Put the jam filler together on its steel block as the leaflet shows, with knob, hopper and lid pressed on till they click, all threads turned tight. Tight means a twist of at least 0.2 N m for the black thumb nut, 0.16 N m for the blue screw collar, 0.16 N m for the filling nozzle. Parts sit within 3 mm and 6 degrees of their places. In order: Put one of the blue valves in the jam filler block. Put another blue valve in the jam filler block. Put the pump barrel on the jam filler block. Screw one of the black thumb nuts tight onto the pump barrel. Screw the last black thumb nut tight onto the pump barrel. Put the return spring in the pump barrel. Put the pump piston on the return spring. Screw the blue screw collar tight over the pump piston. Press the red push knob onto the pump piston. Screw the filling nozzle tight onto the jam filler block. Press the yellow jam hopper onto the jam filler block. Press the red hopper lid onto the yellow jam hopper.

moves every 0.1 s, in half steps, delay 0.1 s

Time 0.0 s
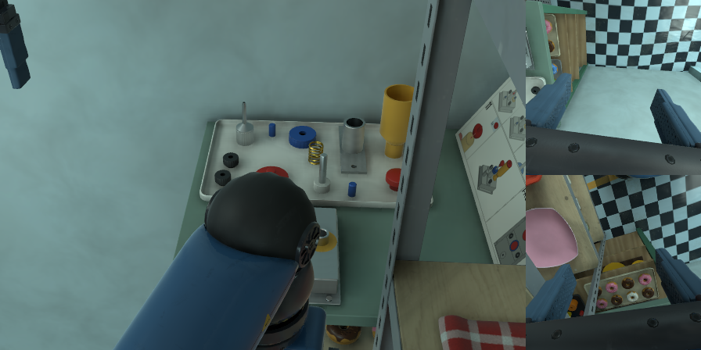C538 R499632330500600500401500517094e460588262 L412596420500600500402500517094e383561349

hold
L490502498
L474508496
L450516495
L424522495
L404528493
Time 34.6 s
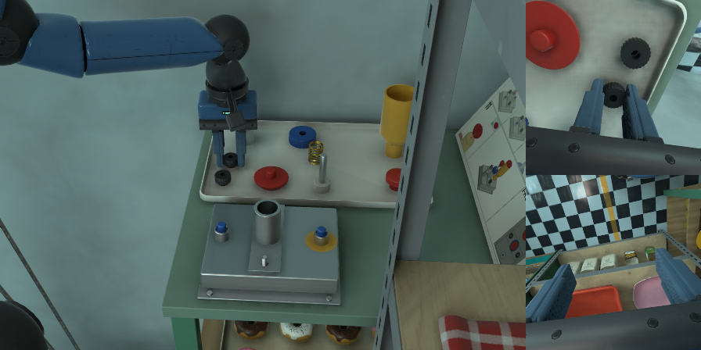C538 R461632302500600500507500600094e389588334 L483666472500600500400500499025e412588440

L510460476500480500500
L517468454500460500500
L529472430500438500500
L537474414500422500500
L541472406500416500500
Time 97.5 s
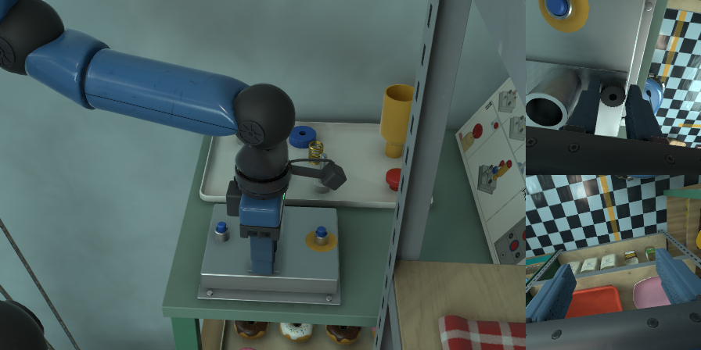C538 R460632301500600500507500600094e389588334 L498658403500600500490500401032e424586431

L500500500500416500500
L500500500500396500500
L500500500500392500500
L500498500500394500500
L500498500500394500500
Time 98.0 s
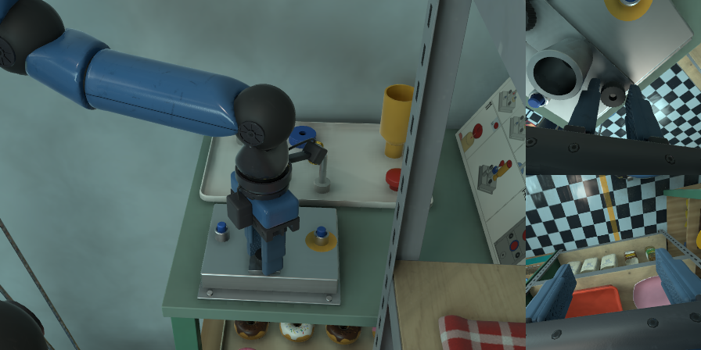C538 R460632302500600500507500600094e389588334 L498658404500600500567500426032e424586431

L498500500500394500500
L498500500500394500500
L500500500500394500500
L500500500500394500500
L500500500500394500500
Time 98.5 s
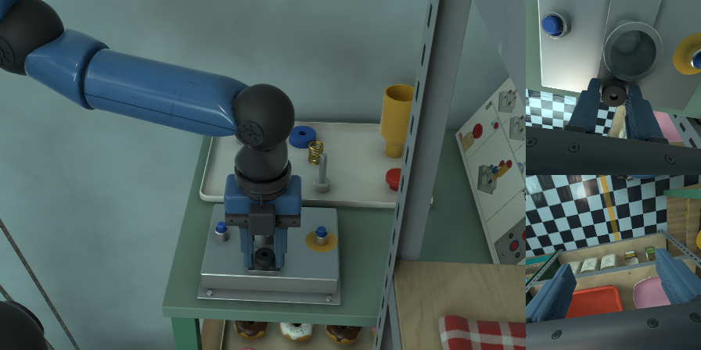C538 R460632301500600500507500600094e389588334 L498658403500600500599500517032e424586431

L500498500500394500500
L500498500500394500500
L500500500500400500468
L500500500500438500500
hold
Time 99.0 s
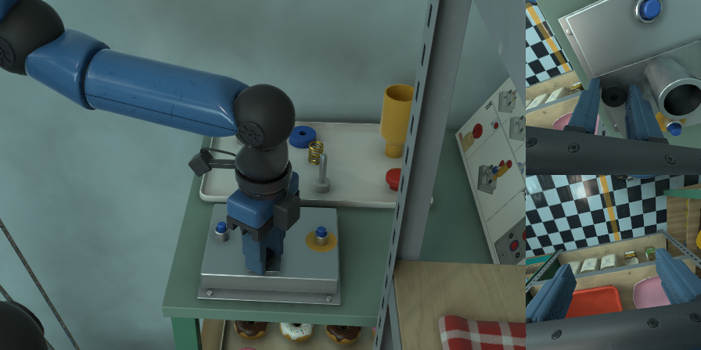C538 R460632301500600500507500600094e389588334 L498658403500600501544500590032e424586431

hold
L498500498498500500500
hold
hold
hold
L498500500500548500500
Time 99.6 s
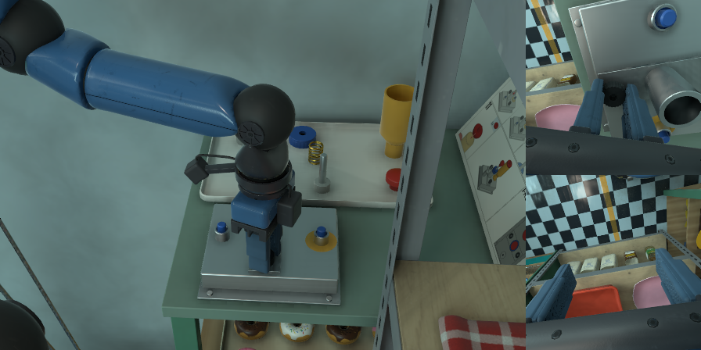C538 R461632302500600500507500600094e389588334 L498658404500600500540500591025e424586431

L498500498500598500500
L498500498500614502500
L498500500500614502500
L498500500500616500500
L500500500500616500500
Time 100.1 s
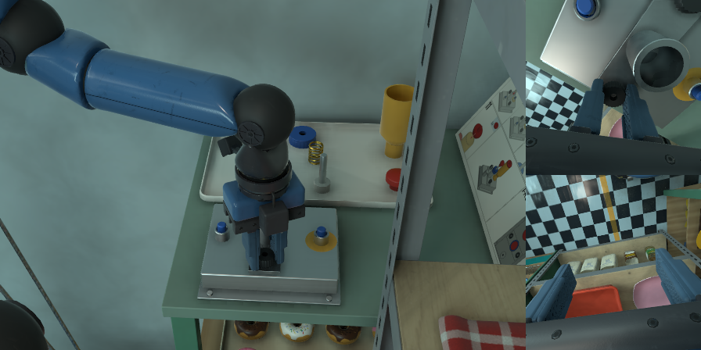C538 R461632301500600500507500600094e389588334 L498658404500600500599500514025e424587431

L500500498500614500500
L500500498500614500500
L500500500500616500500
L500500500502612500500
L500500498502588500500
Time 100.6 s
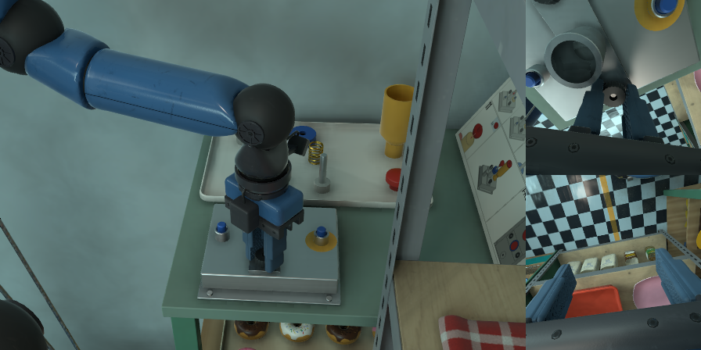C538 R460632302500600500507500600094e389588334 L498658404500600500559500419025e424587431

L500500498500560500500
L500500498500534500500
hold
hold
L500500498500502500510
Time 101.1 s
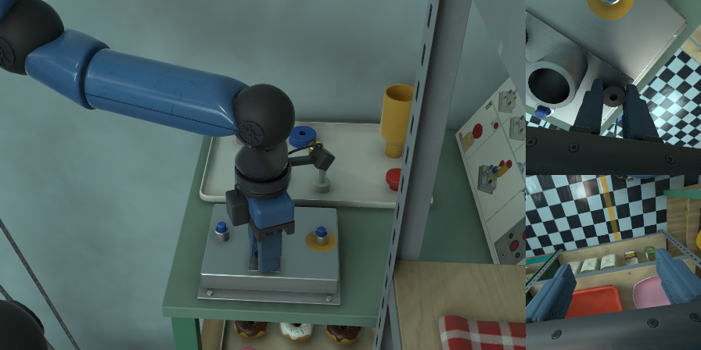C538 R460632302500600500507500600094e389588334 L498658404500600500534500406025e424586431

L500500498500502500507
hold
hold
L500496502
L500478502
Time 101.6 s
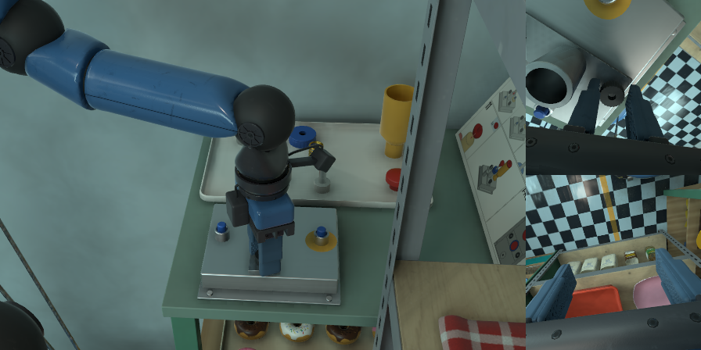C538 R460632301500600500507500600094e389588334 L498658403500600500533500406032e424586431

L500456502500498500500
L502426504500490500500
L502406512500476500510
L508418530500444500500
L514448546500414502500
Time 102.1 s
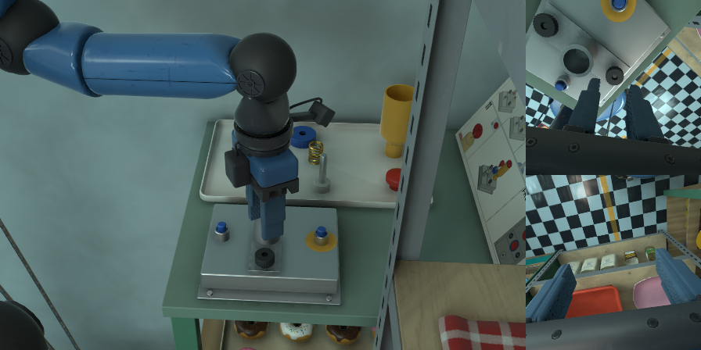C538 R460632301500600500507500600094e389588334 L499639407501600500553499415032e423587432

L517476552500398502500
L517494554500396500500
L517504554500398500500
L517508554500396500500
L517510552500396500500
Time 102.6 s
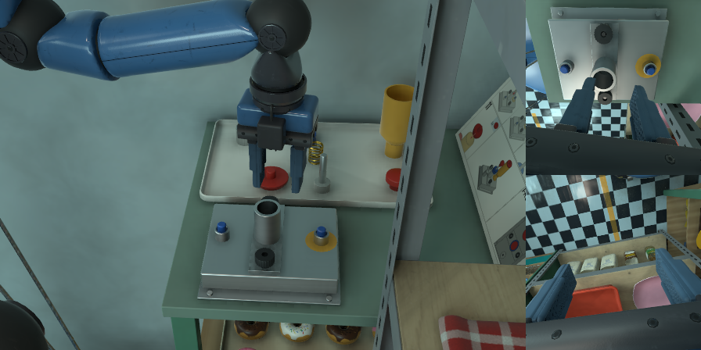C538 R461632302500600500507500600094e389588334 L504637421500600500600500497042e425586434

L517512552502396500500
L517512554502396502500
L517512554500396500500
L517510552500398500500
L517510552500398500500
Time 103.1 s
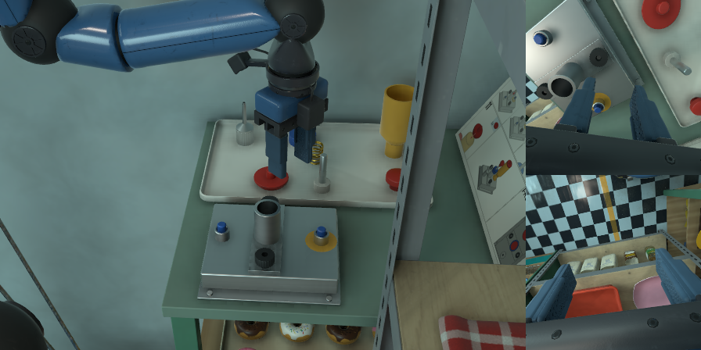C538 R461632301500600500507500600094e389588334 L508640434500600500565500576042e428586437

L515512554500396500500
L515512554502396500500
L517510552502398500500
L517510552500398500500
L517510552500396498500
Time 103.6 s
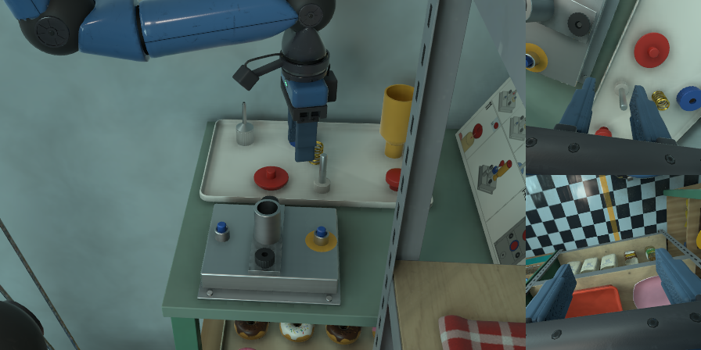C538 R460632301500600500507500600094e389588334 L513643450499600500463500593042e434584441

L517510552502396498500
L517512554502396500500
L517510554500396500500
L517510552500398500500
L517512552500398500500
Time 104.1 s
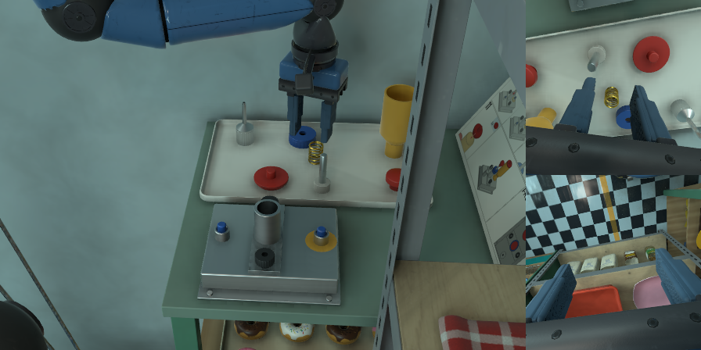C538 R460632301500600500507500600094e389588334 L517647465500600500402500521042e440581446

L515522550500404498500
L512532544502416498500
L508536528502442500500
L504536514500470500500
L500522504500488500500
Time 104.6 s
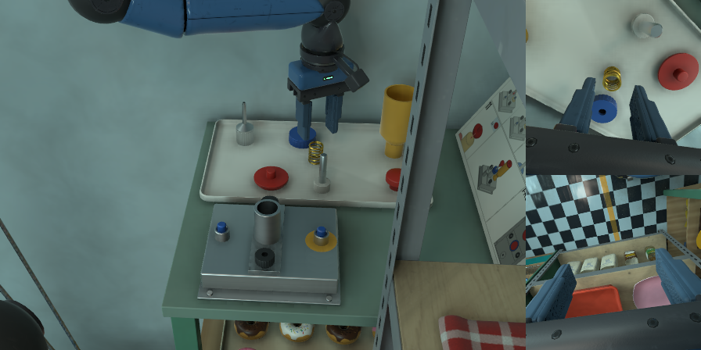C538 R461632302500600500507500600094e389588334 L520655475500600500410500457042e447578451

L500506500
hold
hold
L500512502
L500526502
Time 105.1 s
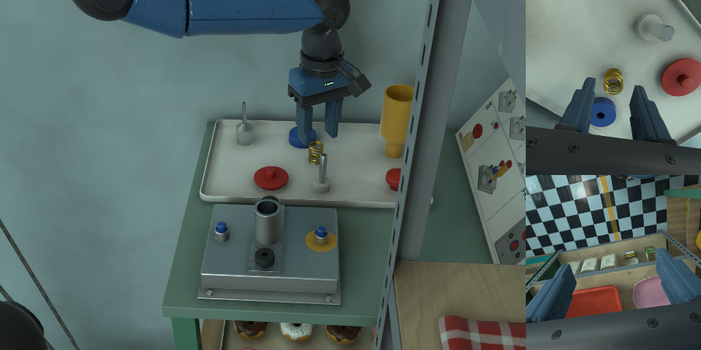C538 R460632301500600500507500600094e389588334 L520657475500600500410500456042e447577451

L498530502500500498500
L498528500
L498518500
hold
L500498500
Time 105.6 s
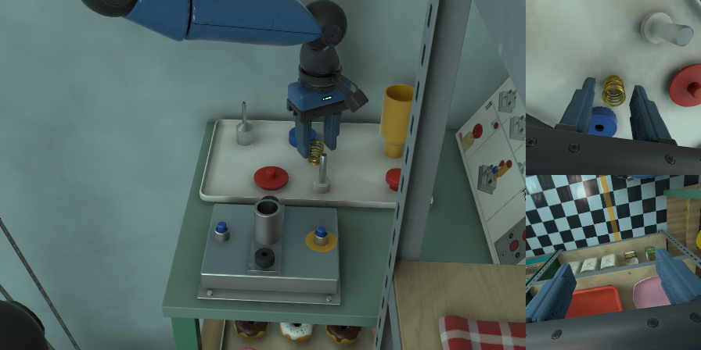C538 R461632302500600500507500600094e389588334 L520663475500600500410500456042e449577452

L500498500500500500478
hold
hold
hold
hold
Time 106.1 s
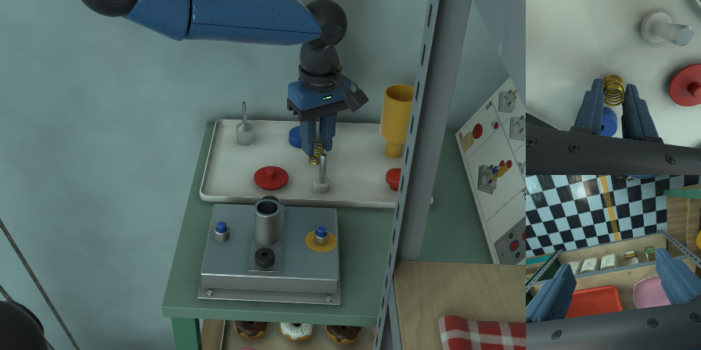C538 R460632301500600500507500600094e389588334 L520663475500600500410500456024e449576452

hold
L500500500500500500494
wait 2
L500478500
L498454496
L492428480
L484414458
L471426424
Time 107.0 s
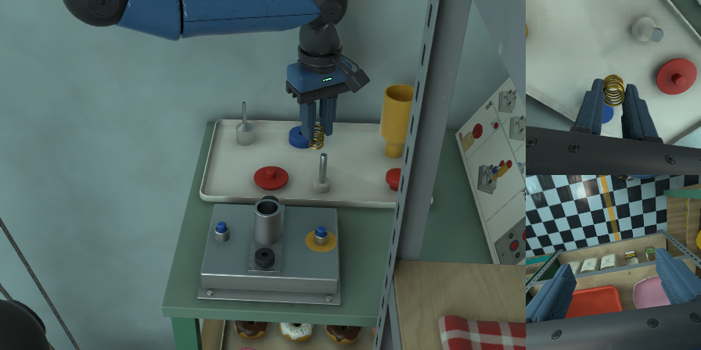C538 R461632302500600500507500600094e389588334 L519651472501600500410501456024e444579450

L459448394
L453466379
L453476373
L453478371
L453478375
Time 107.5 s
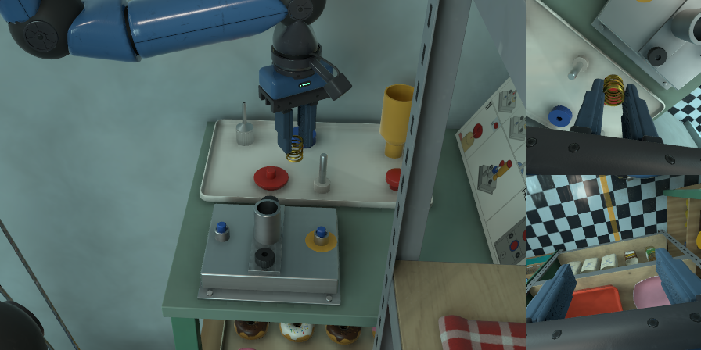C538 R460632301500600500507500600094e389588334 L507638439501600501410501456024e427586438

L457482388
L465488406
L477504438
L488520468
L496518488
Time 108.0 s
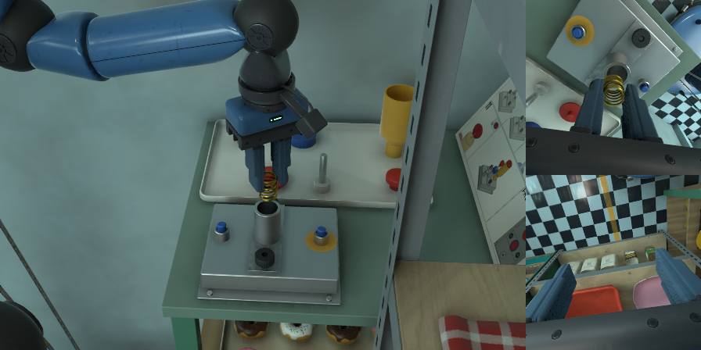C538 R460632301500600500507500600094e389588334 L499637418500600500410501456024e421587434

hold
hold
L498498500
hold
L500504498
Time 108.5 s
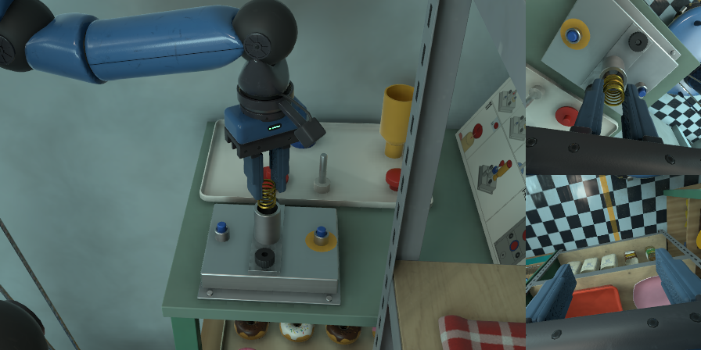C538 R460632301500600500507500600094e389588334 L499638418500600500410500456024e421587434

L500510500
L500512500
L500510500
L500510500
L500512500
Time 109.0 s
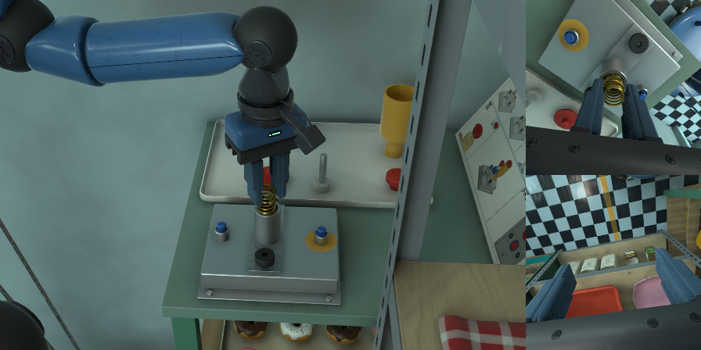C538 R461632302500600500507500600094e389588334 L499641417500600500410500456024e421587434

L500512500
L500510500
L500510500
L500510500
L500510500
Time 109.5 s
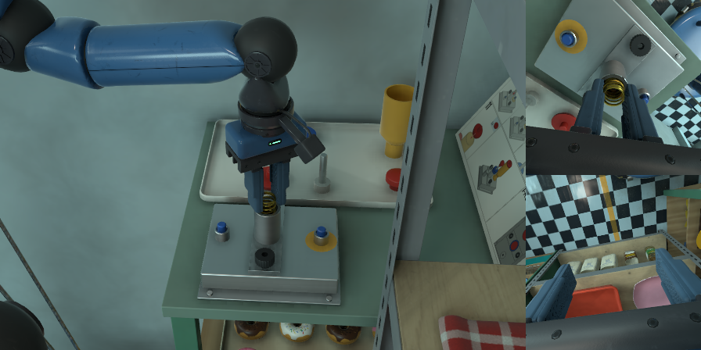C538 R461632301500600500507500600094e389588334 L499644417500600500410500456024e421587434

L500508500
hold
hold
hold
L498500500500500502514
hold
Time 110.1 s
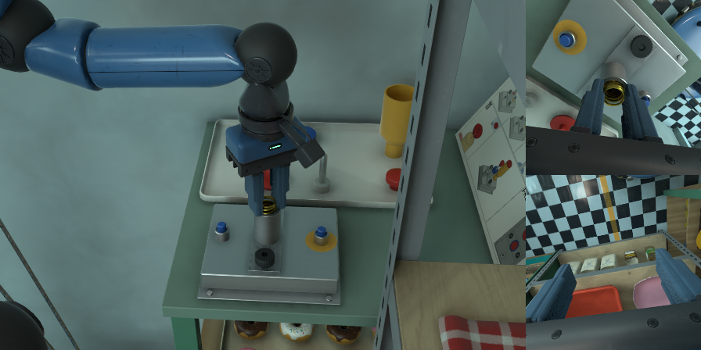C538 R460632301500600500507500600094e389588334 L499646417500600500410500456024e421587434

hold
hold
L502490502
L502476504
L510474516500500500490
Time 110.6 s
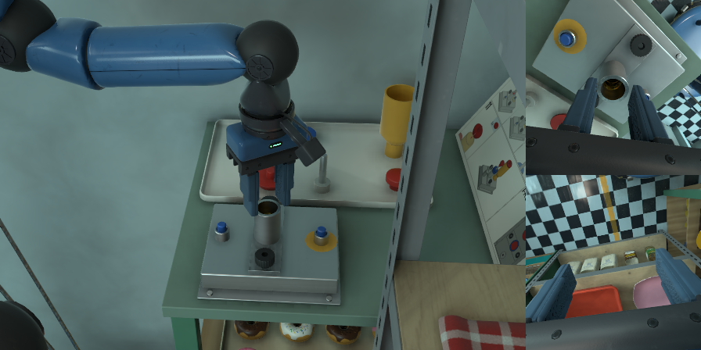C538 R461632301500600500507500600094e389588334 L499643418500600500410500456038e421587434

L522486536
L537496560
L549502581
L559506595
L561506603
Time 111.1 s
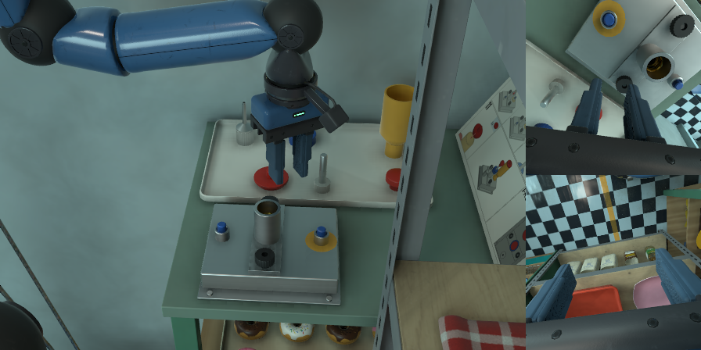C538 R460632301500600500507500600094e389588334 L510642436499600500410499456028e431585437

L557504597
L549506583
L535512560
L520520532
L508520512
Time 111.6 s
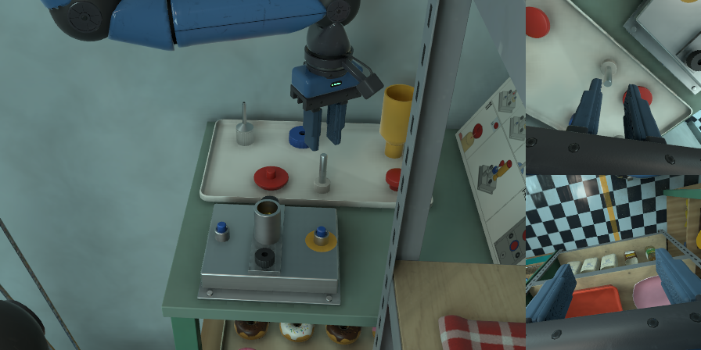C538 R461632302500600500507500600094e389588334 L521646455499600500410499456028e443580443

hold
hold
L500500500
hold
hold
L500520500
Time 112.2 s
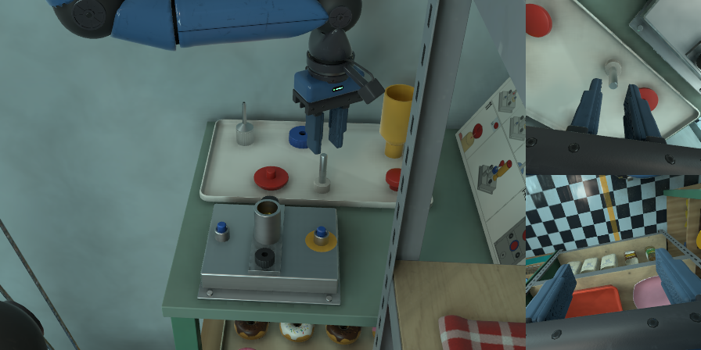C538 R460632301500600500507500600094e389588334 L522647455500600500410500456028e443580443

L498540500
L498546500
L500540500500500498500
L500524500
hold
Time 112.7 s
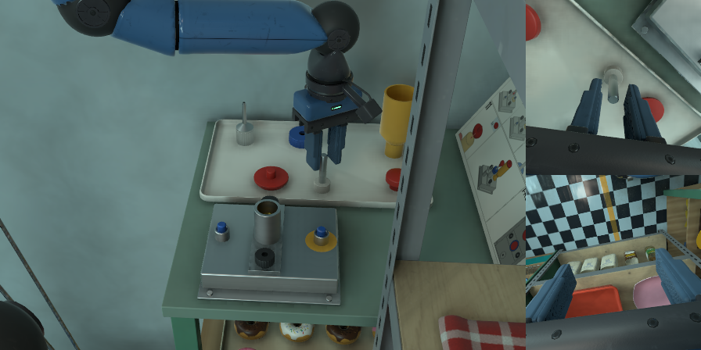C538 R461632301500600500507500600094e389588334 L522657455500600500410500456028e445580444

L500500500
L498500500500500500472
hold
hold
hold
hold
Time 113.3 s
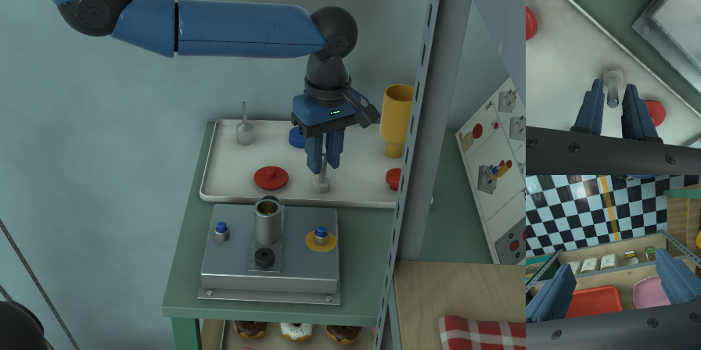C538 R461632301500600500507500600094e389588334 L521657455500600500410500456012e445580444

hold
hold
hold
L500482500
L500464496
L490456482
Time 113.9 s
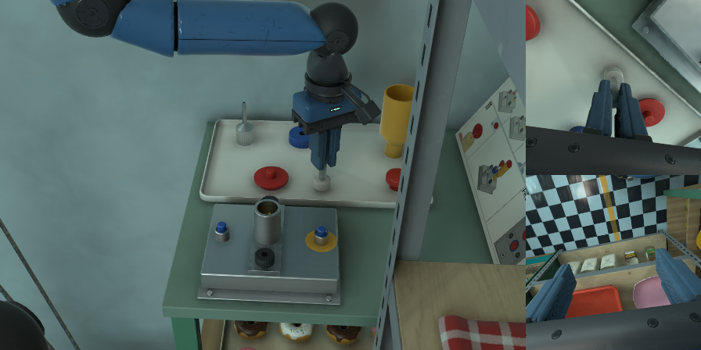C538 R461632302500600500507500600094e389588334 L522653455500600500410500456011e444580443

L478454464
L465450442
L455444422
L447440413
L445440411
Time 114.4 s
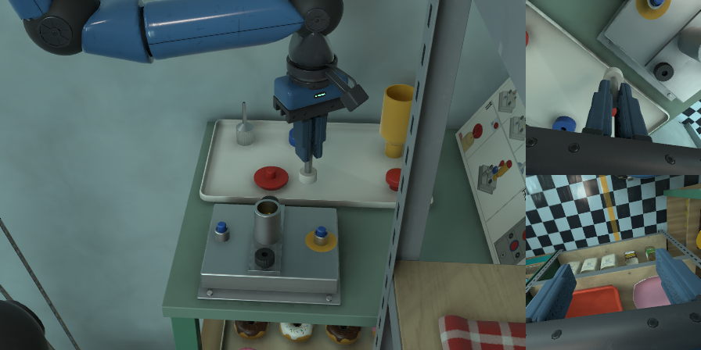C538 R461632301500600500507500600094e389588334 L512639438501600500410501456011e431585438

L447444415
L453450421
L463468434
L471492452
L484514472
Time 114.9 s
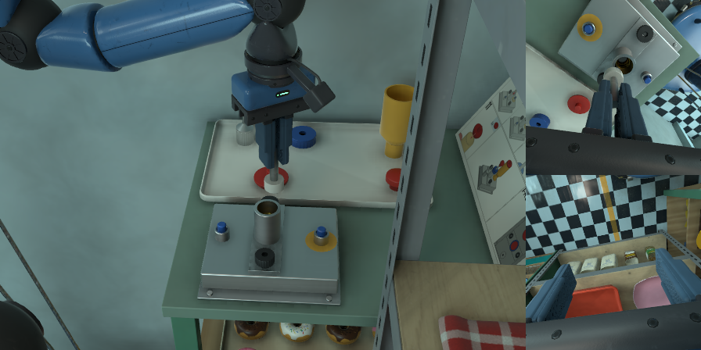C538 R460632301500600500507500600094e389588334 L500629419500600500410500456011e423587434

L492526488
L498520496
hold
hold
L500498500
L500500500
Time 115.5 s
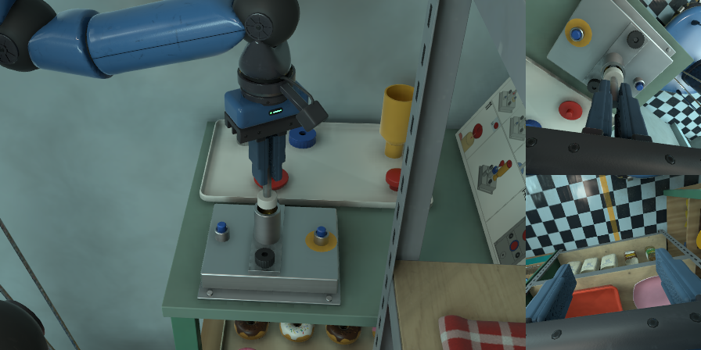C538 R461632302500600500507500600094e389588334 L499632417500600500410500456011e422587434

L500504500
L500508500
L500510500
L500510500
L498510500
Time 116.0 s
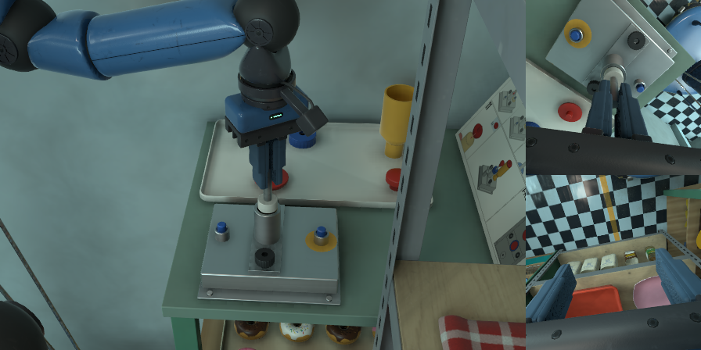C538 R461632301500600500507500600094e389588334 L499635417500600500410500456011e422587434

L498510500
L500510500
L500510500
L500510500
L500512500
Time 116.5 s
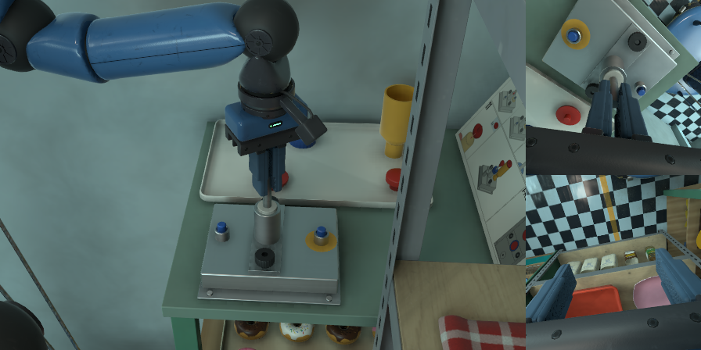C538 R460632301500600500507500600094e389588334 L499638417500600500410500456011e421587434

L500512500
hold
hold
L500500502500500500513
hold
hold
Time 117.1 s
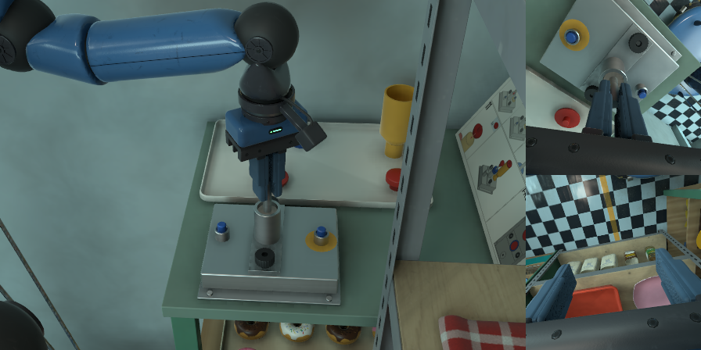C538 R460632301500600500507500600094e389588334 L499639418500600500410500456011e421587434

hold
hold
L500486498
L500466498500500500540
L500454504500500500540
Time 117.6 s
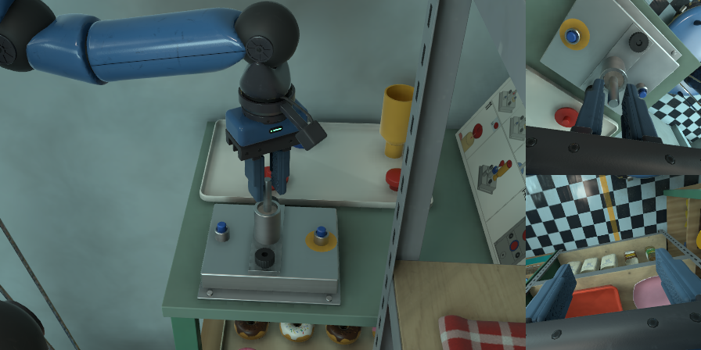C538 R461632302500600500507500600094e389588334 L499637417500600500410500456031e422587434

L500454510500500500528
L506476528
L513504552
L517526580
L521540602
